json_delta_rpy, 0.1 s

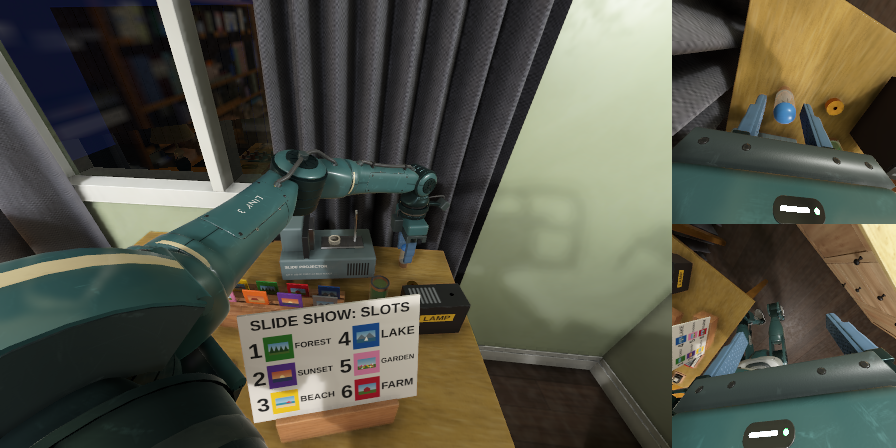R 354 -264 415, 0 0 -100, 0 -100 0, 110. L 618 269 52, 1 0 -100, -71 -70 0, 48. Base. Head 41 34. Camera 96 58 504, 62 54 -56, 66 -75 0

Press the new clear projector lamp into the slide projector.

{"left": {"position": {"x": -0.1, "y": 0.1, "z": -1.0}}}
